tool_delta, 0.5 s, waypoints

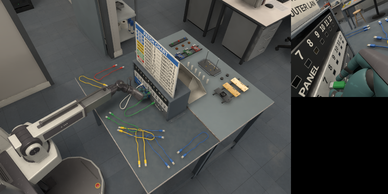R 21 1262 976, 75 44 50, 49 13 -86, 5, tips 15 31 122, 15 65 123, 6 36 85, -8 31 78, -17 31 67. Base. Camera 1400, 0 80 59, 100 0 0

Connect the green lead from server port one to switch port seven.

R491505491500500485499t500501500i500498500m501500502r500500501l500501504 B500500500
